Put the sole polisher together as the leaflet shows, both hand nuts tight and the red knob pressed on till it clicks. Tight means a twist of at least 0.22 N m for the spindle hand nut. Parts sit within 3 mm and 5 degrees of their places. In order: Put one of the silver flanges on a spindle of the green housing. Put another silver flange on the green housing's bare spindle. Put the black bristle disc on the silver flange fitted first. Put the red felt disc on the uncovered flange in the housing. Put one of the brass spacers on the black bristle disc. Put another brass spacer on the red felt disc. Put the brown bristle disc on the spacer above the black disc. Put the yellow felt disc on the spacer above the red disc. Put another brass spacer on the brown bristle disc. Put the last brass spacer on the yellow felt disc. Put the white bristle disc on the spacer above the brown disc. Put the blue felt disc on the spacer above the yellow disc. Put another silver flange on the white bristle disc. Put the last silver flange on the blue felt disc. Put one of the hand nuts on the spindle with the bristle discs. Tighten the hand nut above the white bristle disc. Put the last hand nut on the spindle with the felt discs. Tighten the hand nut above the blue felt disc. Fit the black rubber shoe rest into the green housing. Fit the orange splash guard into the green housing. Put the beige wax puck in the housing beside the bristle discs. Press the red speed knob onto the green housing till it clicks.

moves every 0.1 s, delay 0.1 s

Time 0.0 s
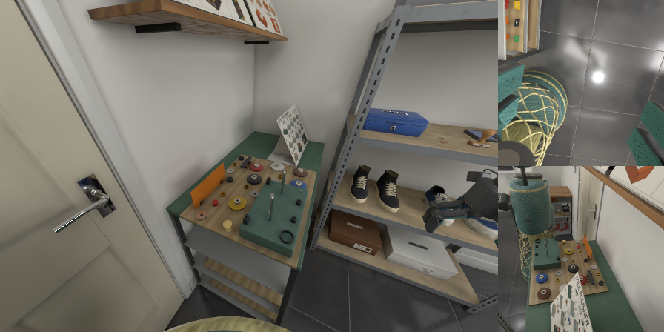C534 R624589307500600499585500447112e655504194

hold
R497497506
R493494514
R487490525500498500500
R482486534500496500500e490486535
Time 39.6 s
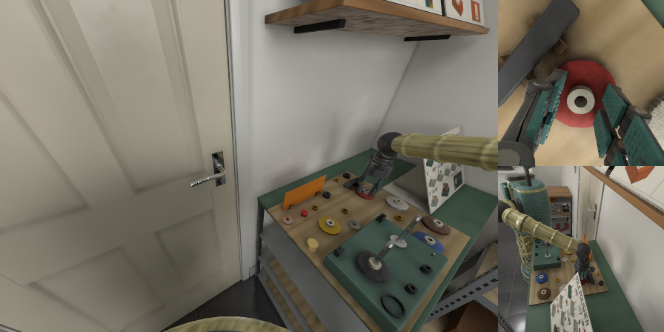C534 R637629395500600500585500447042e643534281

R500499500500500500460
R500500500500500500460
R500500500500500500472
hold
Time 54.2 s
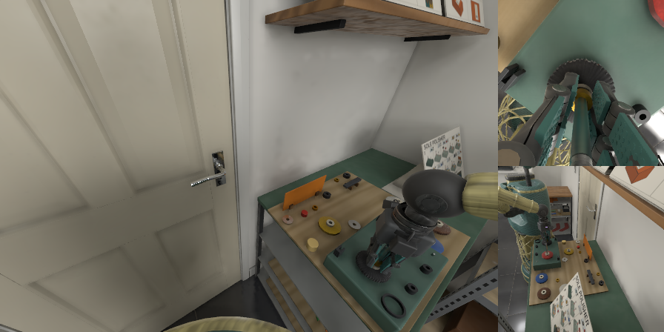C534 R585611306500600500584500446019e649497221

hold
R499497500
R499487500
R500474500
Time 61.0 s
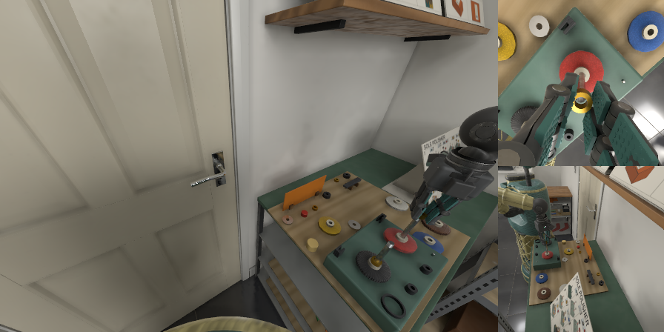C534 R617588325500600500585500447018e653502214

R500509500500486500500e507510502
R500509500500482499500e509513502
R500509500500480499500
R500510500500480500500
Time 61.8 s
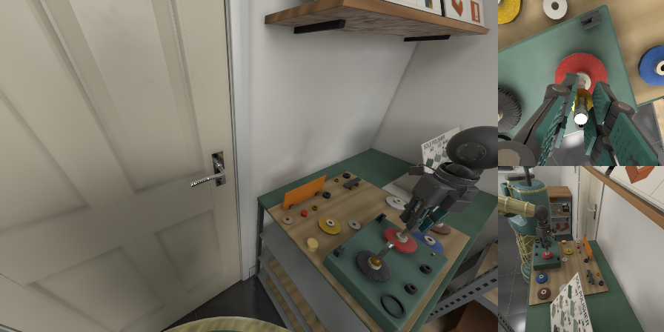C534 R617599325500600500599500487018e658509217

R500531500e506511508
R500522500
R499513500
R499505500
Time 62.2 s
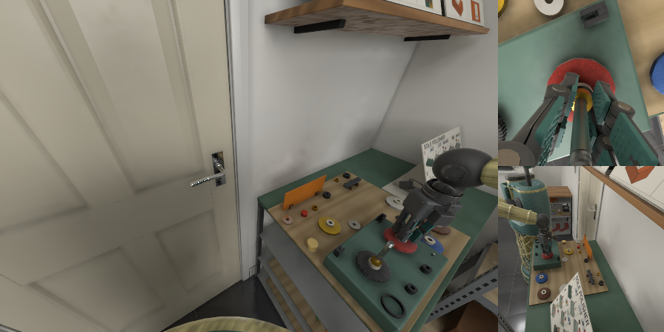C534 R617611325500600500599500487018e661514220

hold
hold
R500502500500500500519
hold
hold
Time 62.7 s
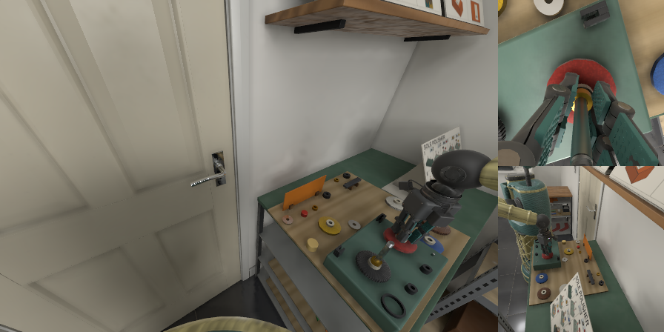C534 R617611325500600500599500487019e661514220

R499500500
R499493500
R499482500
R499468500e497492490
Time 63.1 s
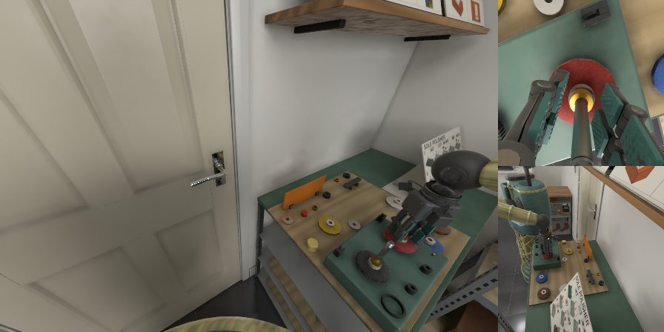C534 R617611325500600500599500487037e661513220

R499456500e495489488
R500452500e493486488
R501453501e492487490
R508464503
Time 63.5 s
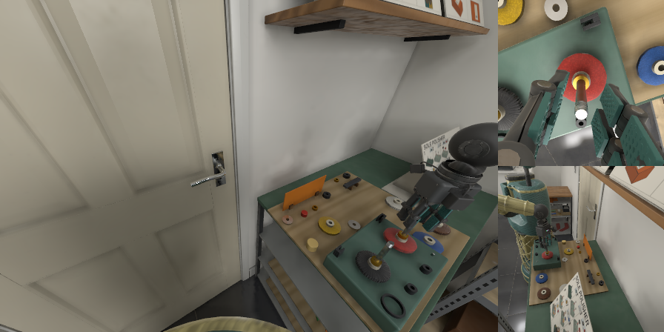C534 R617593325500600501599500487037e658509215

R520479508
R532495514500500500506
R540509517e508512508
R544517518e510516510
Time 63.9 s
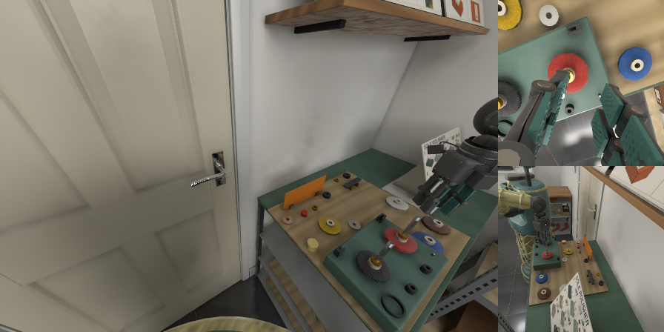C534 R625583329500600501599500487039e657507214

R544522517e509516512
R542524517e508516513
R541526517e507516514
R541528517500500499500e507517515
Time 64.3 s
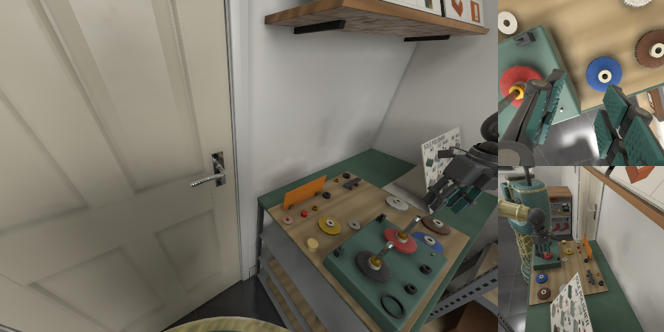C534 R644592337500600500599500487043e661515219

R540529516e507518516
R538531516e507518516
R537532515e506519516
R536534515e506520517
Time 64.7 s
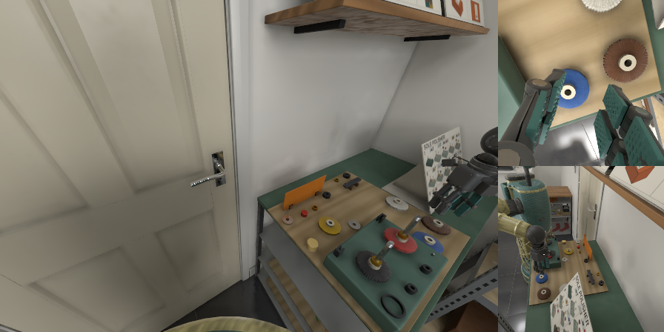C534 R662604344499600500599501487043e664522226

R534536514e506521517
R527533512e504518515
R518527508e503514511
R509516504
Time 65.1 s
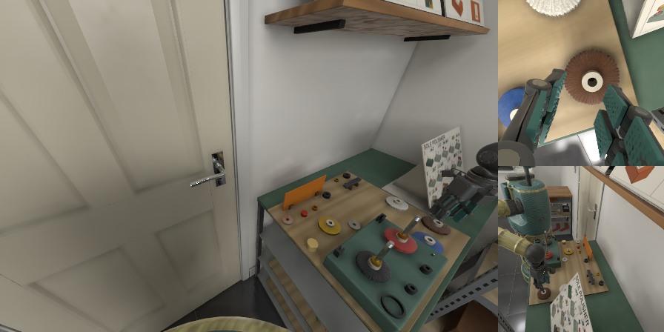C534 R676619350499600499599501487043e666531234

R503507501
hold
hold
hold
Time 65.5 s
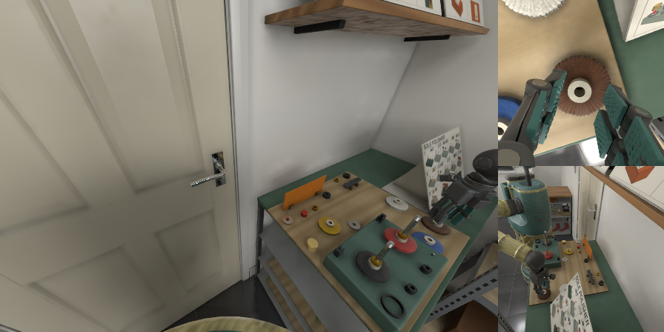C534 R679624351500600500599500487043e667533236

hold
R499506501
R498513501
R498514501
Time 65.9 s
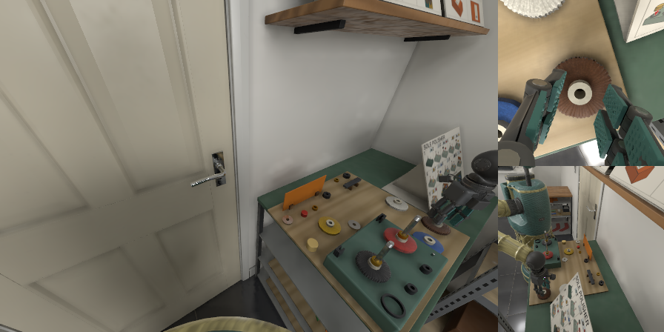C534 R679625351500600500599500487043e667533236

R499511500
R500507500
hold
R499500500
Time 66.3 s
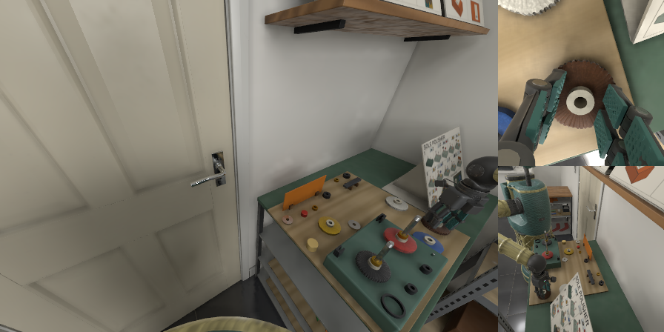C534 R679630351500600500599500487043e667535237

R499500500500500500460
R499500500500500500460
R499500500500500500460
R500500500500500500475
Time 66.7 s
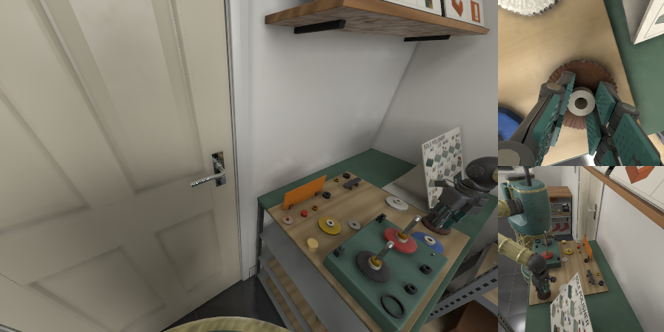C534 R679630351500600500599500487024e667535237

hold
hold
hold
R497488499e500498496
R493475498e499492492
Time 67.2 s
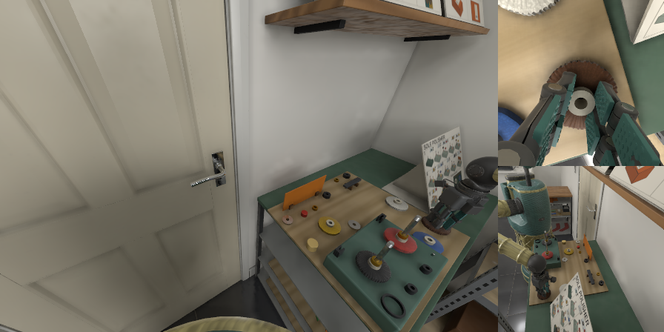C534 R679630351500600500599500487023e667535237

R484464493e497483487
R475460489e495478483
R469460486e494478482
R465462485e494479481
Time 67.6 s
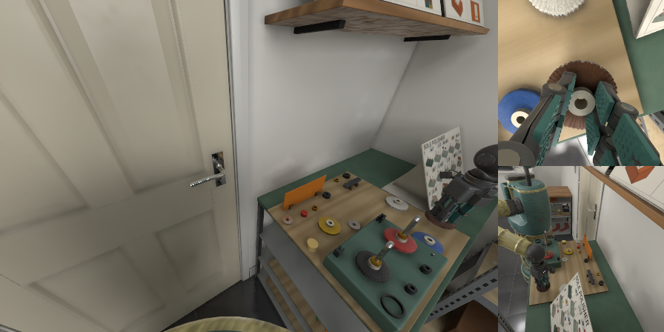C534 R672616348501600501599500487023e666529231

R464465484e494481482
R462466483e494482483
R461468483e494483484
R460469483e493483485
